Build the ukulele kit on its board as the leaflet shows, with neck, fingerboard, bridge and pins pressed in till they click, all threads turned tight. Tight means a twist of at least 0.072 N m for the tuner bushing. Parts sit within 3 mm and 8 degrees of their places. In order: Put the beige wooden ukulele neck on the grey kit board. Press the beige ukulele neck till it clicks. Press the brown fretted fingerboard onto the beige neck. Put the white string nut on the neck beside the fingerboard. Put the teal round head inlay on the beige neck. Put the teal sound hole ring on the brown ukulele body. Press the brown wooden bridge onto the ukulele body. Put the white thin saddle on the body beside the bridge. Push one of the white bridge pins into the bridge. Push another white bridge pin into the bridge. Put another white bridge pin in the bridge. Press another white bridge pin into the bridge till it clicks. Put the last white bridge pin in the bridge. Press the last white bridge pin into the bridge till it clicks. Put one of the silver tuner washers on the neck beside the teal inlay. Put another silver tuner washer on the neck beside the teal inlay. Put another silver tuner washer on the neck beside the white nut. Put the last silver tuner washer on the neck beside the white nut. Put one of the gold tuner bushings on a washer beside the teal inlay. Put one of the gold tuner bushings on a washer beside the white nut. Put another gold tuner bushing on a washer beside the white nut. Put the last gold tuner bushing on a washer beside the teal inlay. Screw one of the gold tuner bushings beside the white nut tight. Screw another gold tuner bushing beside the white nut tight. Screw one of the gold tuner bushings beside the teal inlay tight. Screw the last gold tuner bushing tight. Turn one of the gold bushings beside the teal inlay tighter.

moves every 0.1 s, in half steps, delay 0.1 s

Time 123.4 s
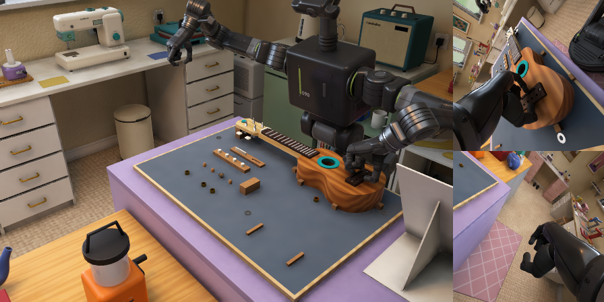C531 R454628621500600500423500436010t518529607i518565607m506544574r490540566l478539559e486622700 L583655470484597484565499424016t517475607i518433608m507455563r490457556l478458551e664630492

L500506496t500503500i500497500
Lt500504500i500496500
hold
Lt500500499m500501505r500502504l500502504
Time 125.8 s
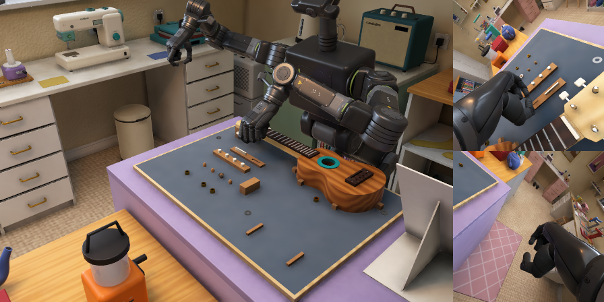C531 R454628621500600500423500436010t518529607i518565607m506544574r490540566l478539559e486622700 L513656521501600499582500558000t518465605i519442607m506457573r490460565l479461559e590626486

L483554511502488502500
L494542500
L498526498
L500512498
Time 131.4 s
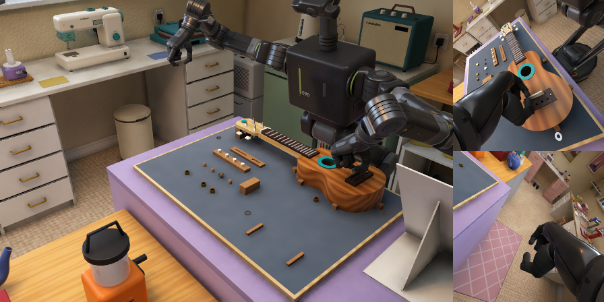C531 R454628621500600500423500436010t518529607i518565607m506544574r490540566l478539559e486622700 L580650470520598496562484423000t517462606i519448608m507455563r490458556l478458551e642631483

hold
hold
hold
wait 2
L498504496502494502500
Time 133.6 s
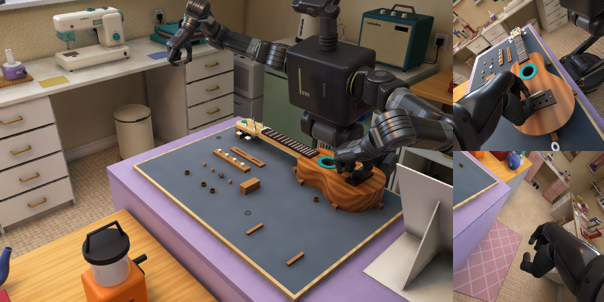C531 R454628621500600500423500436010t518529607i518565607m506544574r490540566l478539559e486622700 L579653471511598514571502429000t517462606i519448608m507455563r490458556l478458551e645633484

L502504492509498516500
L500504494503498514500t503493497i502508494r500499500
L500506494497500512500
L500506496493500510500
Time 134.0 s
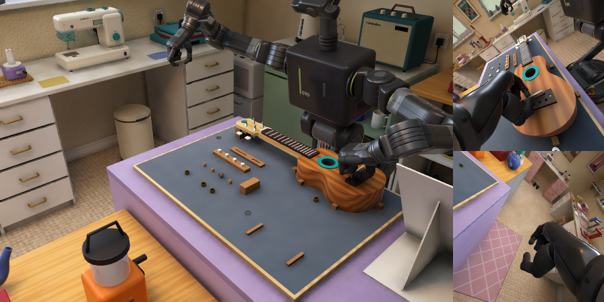C531 R454628621500600500423500436010t518529607i518565607m506544574r490540566l478539559e486622700 L579653470502598519571512431000t517462606i519448608m507455563r490458556l478458551e648633484

L502504496492500508500
L502504498492500508500
L502504498494500508500
L502504498496500506500
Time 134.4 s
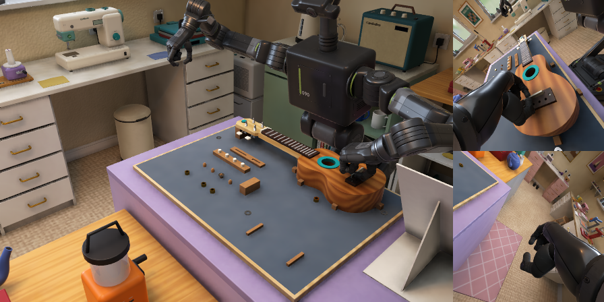C531 R454628621500600500423500436010t518529607i518565607m506544574r490540566l478539559e486622700 L579653470495599514570513430000t518462606i519448608m507455563r490457556l478458551e651633486

hold
hold
Lt501495498i501506496
Lt500498499i500502499
Lt500501500i500499500
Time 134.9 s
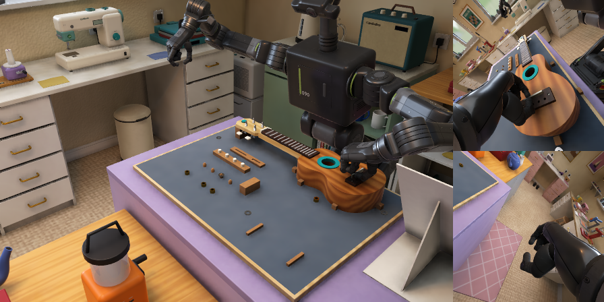C531 R454628621500600500423500436010t518529607i518565607m506544574r490540566l478539559e486622700 L579654471493599512570514430000t518462606i519448608m507455563r490457556l478458551e653633486

Lt500502500
Lt500502500i500498500
Lt501503500i500497500
Lt500505501i499494500m500501502r500501501l500501501
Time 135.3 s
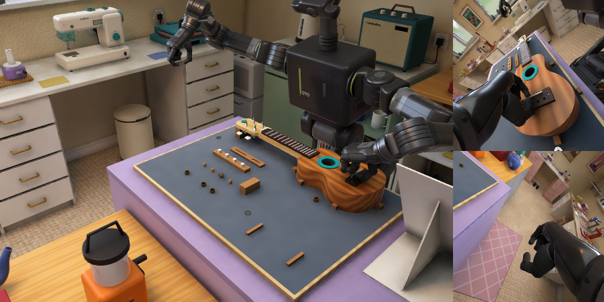C531 R454628621500600500423500436010t518529607i518565607m506544574r490540566l478539559e486622700 L579654470493599512570514430000t518464606i519446608m507455563r490457556l478458551e653633486

Lt500504500i499494500m500501505r500502504
Lm500500506l501502505
Lt499502500m500500506r500501507l500501504
Lm500500506l500501503
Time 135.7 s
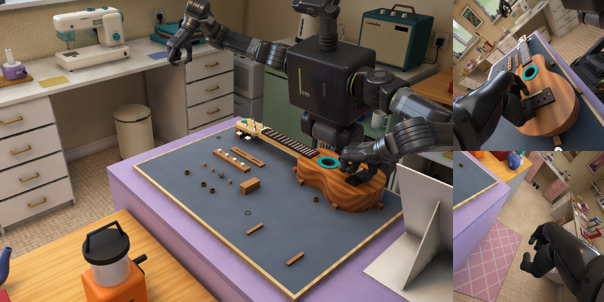C531 R454628621500600500423500436010t518529607i518565607m506544574r490540566l478539559e486622700 L579653471493599512570514430005t518468606i518440608m507456567r490459559l478460553e653633486

Lt499502501m500500502r500501504l501502503
L500498496t499505501i500497500m500500502r500500502l501501503
L498484496m500500502r500500502
L492468500500496500500
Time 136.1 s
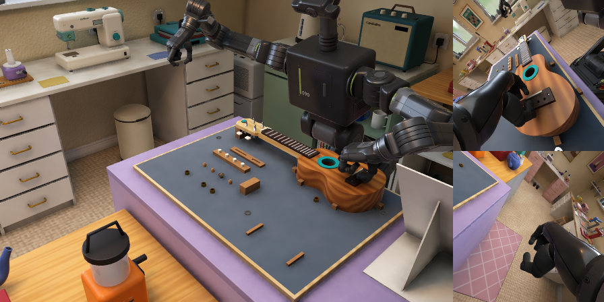C531 R454628621500600500423500436010t518529607i518565607m506544574r490540566l478539559e486622700 L579653471493599512570514430008t517470606i518439608m507456571r490460565l479462557e653633486

L461466516496476500500t501498500l500500501
L428478534490456501500l500500501e531482512
L400498549486438503500
L387514556486430501500
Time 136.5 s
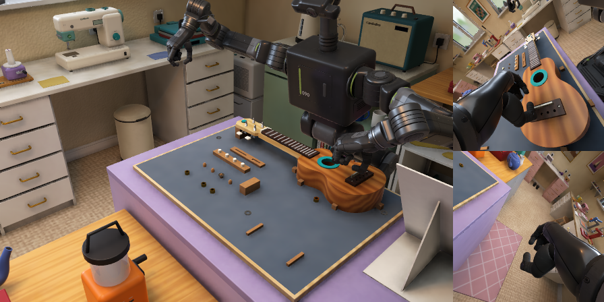C531 R454628621500600500423500436010t518529607i518565607m506544574r490540566l478539559e486622700 L573647473492599508579511440010t517471607i518436608m507456574r490460566l479461559e653632486

L381526558486428501500
L377528559486428499500
L377528559486426499500
L377526559486426497500
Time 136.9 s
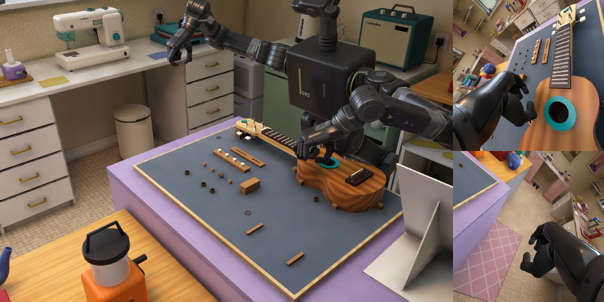C531 R454628621500600500423500436010t518529607i518565607m506544574r490540566l478539559e486622699 L551651484493600494598506481009t518470607i518436608m507456574r490460566l479461559e647631484

L375526559486426495500
L375526557486426493500e317478494
L381526552488428493500
L390530548490434493500
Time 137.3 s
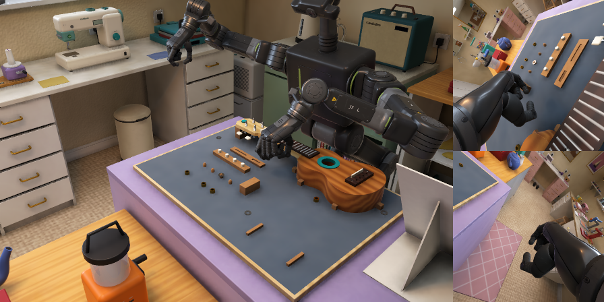C531 R454628621500600500423500436010t518529607i518565607m506544574r490540566l478539559e486622700 L524656497505598483594501535009t518470607i518436608m507456574r490460566l479461559e609629481

L414538537492448492500
L437546525494462494500
L467546512496480496500
L486538503
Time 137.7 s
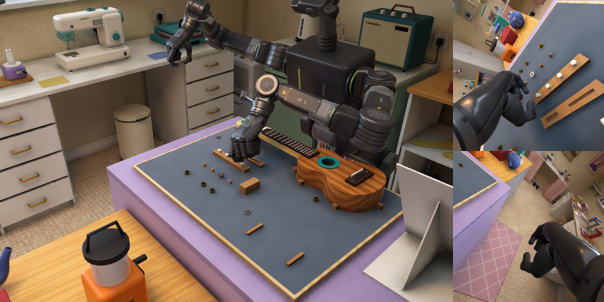C531 R454628622500600500423500436010t518529607i518565607m506544574r490540566l478539559e486622699 L509663504515597482578500563009t518470607i518436608m507456574r490460566l479461559e587630487

L498524498500498500500
hold
hold
hold
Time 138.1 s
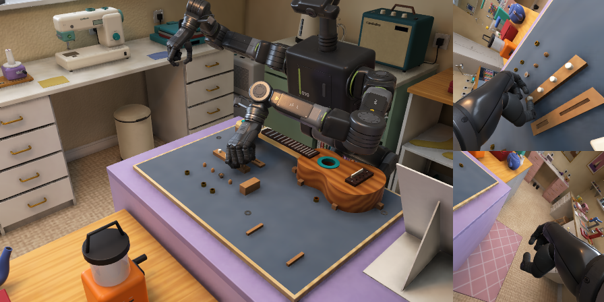C531 R454628621500600500423500436010t518529607i518565607m506544574r490540566l478539559e486622699 L509667504515597482576500565009t518470607i518436608m507456574r490460566l479461559e586632487

hold
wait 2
L500502498500502498500t500498500i500503500
Lt500496500i501506500
hold
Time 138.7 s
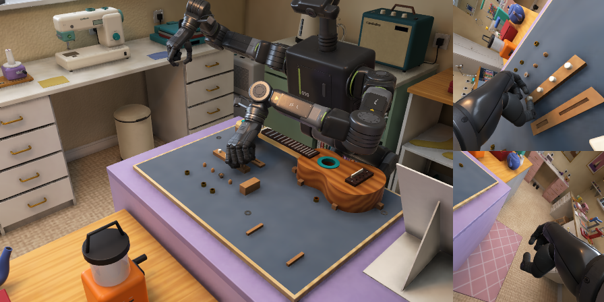C531 R454628621500600500423500436010t518529607i518565607m506544574r490540566l478539559e486622699 L509666504516597481577500564006t518469607i518439608m507456574r490460566l479461559e586631487

Lt500497500i501506500
Lt500498500i500506500
Lt500498500i500506500
Lt500500498i500502498
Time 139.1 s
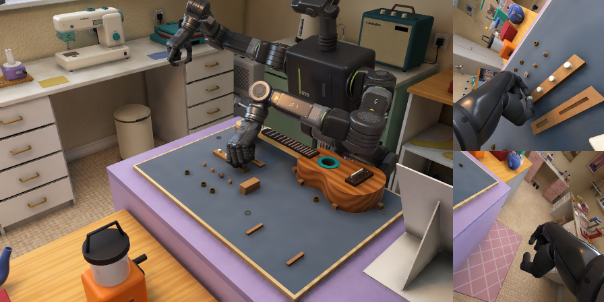C531 R454628621500600500423500436010t518529607i518565607m506544574r490540566l478539559e486622699 L509666504516597481577500564001t518466607i519445609m507456574r490460566l479461559e586631487

L498504498t501497497i501503496m500501498r500500497l500499498
Lt501494496i502505495m500500497l501500497
Li501505497m500500497r500500497l501499497
Lt500494498i501507497m500500497r500500497l501499498
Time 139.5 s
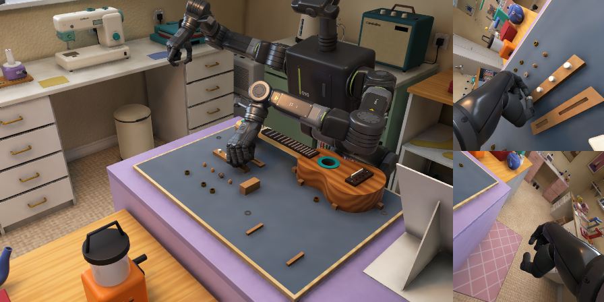C531 R454628621500600500423500436010t518529607i518565607m506544574r490540566l478539559e486622699 L509666504516597481577500564000t518465606i519444608m507456571r490460563l479461556e586631487

Lt500496499i500505498m500500497l500500498
Lt500498499i501504498m500500497r500500497l500500498
L500498496m500500497r500500497l500500498
L500494496m500500497
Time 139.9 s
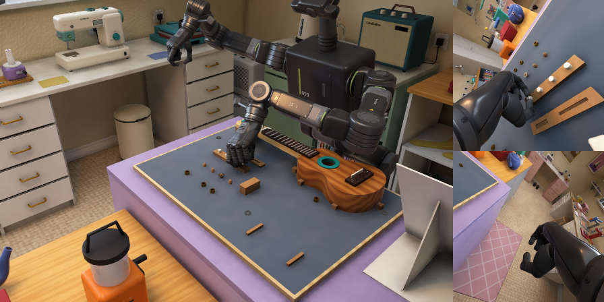C531 R454628621500600500423500436010t518529607i518565607m506544574r490540566l478539559e486622699 L509666504516597481577499564000t518466606i519444608m507456567r491460560l479460554e586631487

L500488496i500504498r499499498l500499499
L500484498
L506476494
L517470485
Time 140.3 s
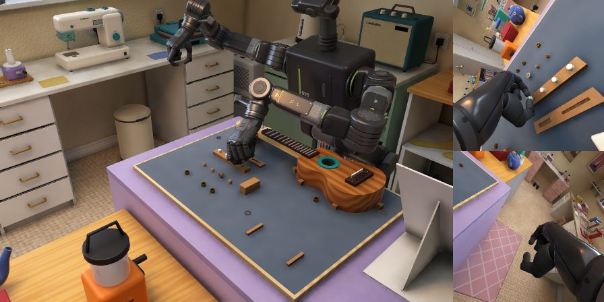C531 R454628621500600500423500436010t518529607i518565607m506544574r490540566l478539559e486622699 L509663504516597481577500564000t518466606i519444608m507456565r490459558l478459553e586630487

L542470470e549476479
L568472454e579478470
L593474439e608484466
L605474430500500502500e627492469
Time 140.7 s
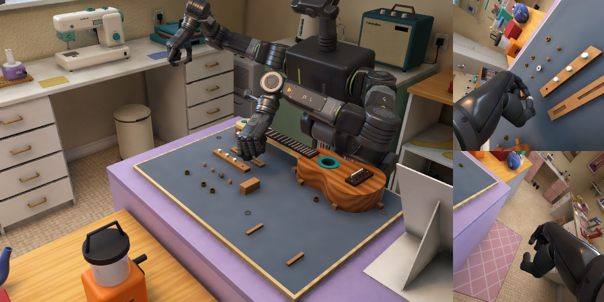C531 R454628621500600500423500436010t518529607i518565607m506544574r490540566l478539559e486622699 L521656497516597481577500564000t518466606i519444608m507456565r490459558l478459553e599627483

L612476428e639494477
L612478430i501505497r500499499e638494489
L612474428e640490501
L612474428m500499499l500499499
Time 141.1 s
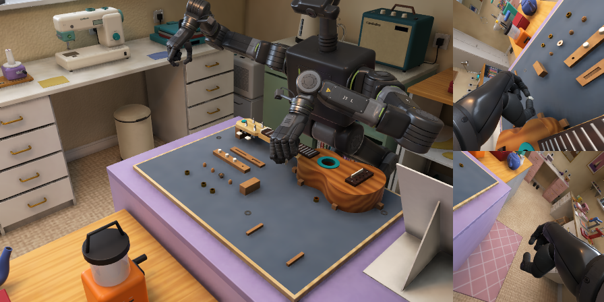C531 R454628621500600500423500436010t518529607i518565607m506544574r490540566l478539559e486622700 L543651483515597481577501564000t518466606i519444608m507456565r490458558l478459553e625626480

L612476430500500500500
L615476432
L613478440t500498499
L607482446m500500501
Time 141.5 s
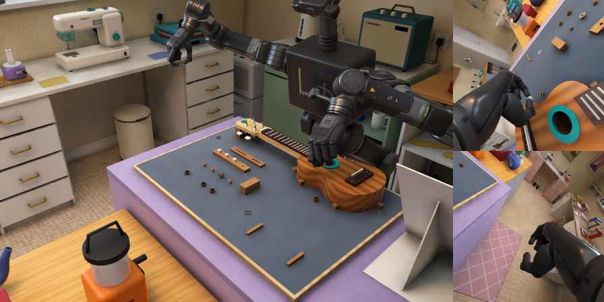C531 R454628621500600500423500436010t518529607i518565607m506544574r490540566l478539559e486622700 L566646471514597481577501564001t518466606i519444608m507455564r490458557l478458552e649627485

L592496457l501501501
L570512466
L541526480
L515530489
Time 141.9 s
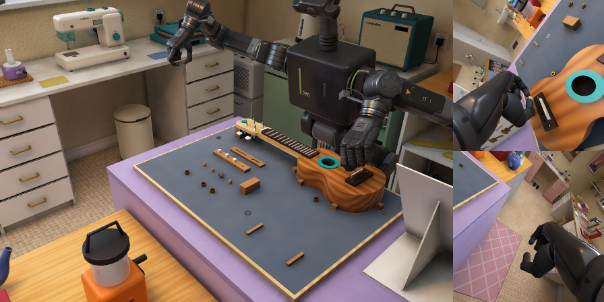C531 R454628621500600500423500436010t518529607i518565607m506544574r490540566l478539559e486622700 L581646465514597481577501564001t518466606i519444608m507455565r490458558l479459553e664627492

L500522496
L498510496
hold
hold
hold
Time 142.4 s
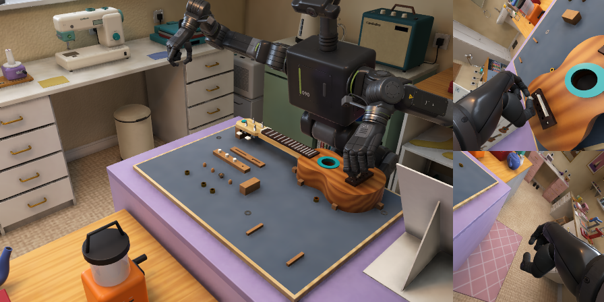C531 R454628621500600500423500436010t518529607i518565607m506544574r490540566l478539559e486622700 L581649465515597481577501564001t518466606i519444608m507455565r490458558l479459553e665628493

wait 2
L498506498
L496510498504500498500
L496512498506500498500
L498510496
